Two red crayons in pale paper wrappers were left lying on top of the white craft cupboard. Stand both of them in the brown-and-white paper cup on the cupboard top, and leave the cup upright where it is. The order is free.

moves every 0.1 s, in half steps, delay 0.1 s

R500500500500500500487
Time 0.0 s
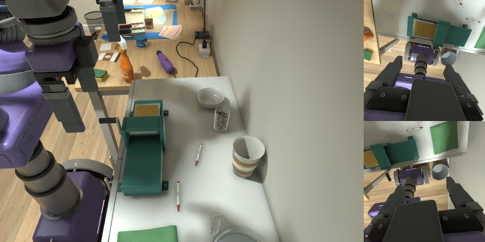C544 R456567330500600500504500400094e382500325 L457566404500600500504500400094e392502442

R514508506
R535518514500500500474
R550534522499506499500
R558548525497518497471
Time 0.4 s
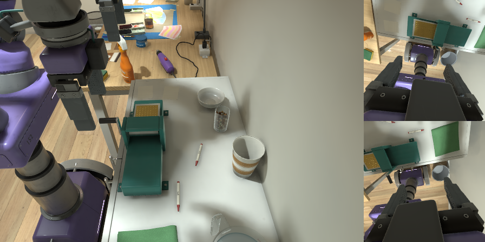C544 R461569331500600500503500400077e385501325 L457566404500600500504500400094e392502442

R554554520495528494500
R549550515493534493486
R543550512493536493500
R542552513493536493488
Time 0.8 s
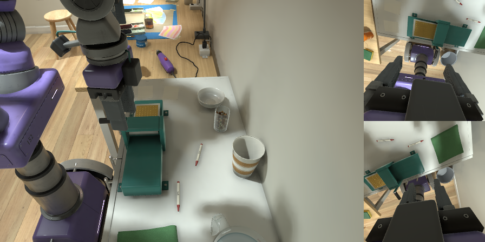C544 R472580335503600496482496402042e396505329 L457566404500600500504500400094e392502442

R542556513492534491500
R541558511493534490500
R536560510495536491500
R535562508493536493500
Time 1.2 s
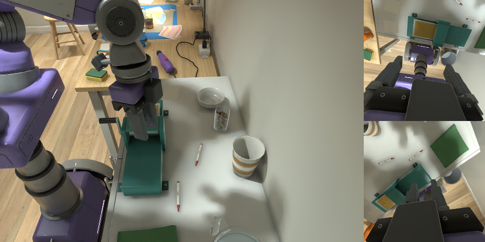C544 R481593338507599489457493410030e405509334 L457566404500600500504500400094e392502442

R535566508493536493500
R534568510493534493500
R529568508493534493500
R527568508493536493500
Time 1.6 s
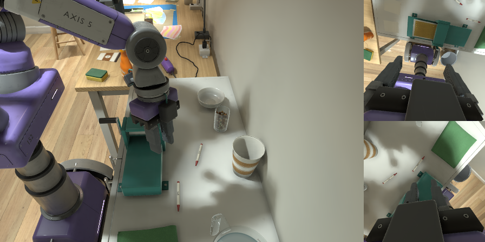C544 R488607340508598482435491425030e415516341 L457566404500600500504500400094e392502442

R524570508493536493500
R522572507492536491500
R520572506493534490500
R515572505495534491500
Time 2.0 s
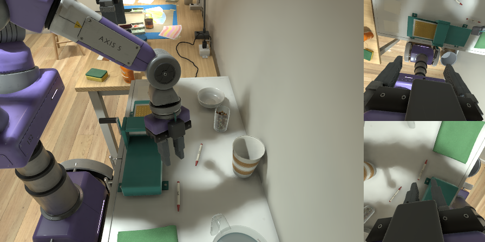C544 R493624342507596474415493448030e426527351 L457566404500600500504500400094e392502442

R511572503493536493500
R508572506493536493500
R505570506493534493500
R501568504493534493500
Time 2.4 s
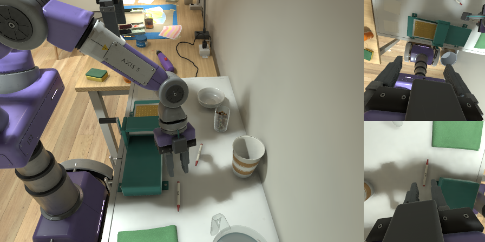C544 R495638343505595469405495470030e431536357 L457566404500600500504500400094e392502442

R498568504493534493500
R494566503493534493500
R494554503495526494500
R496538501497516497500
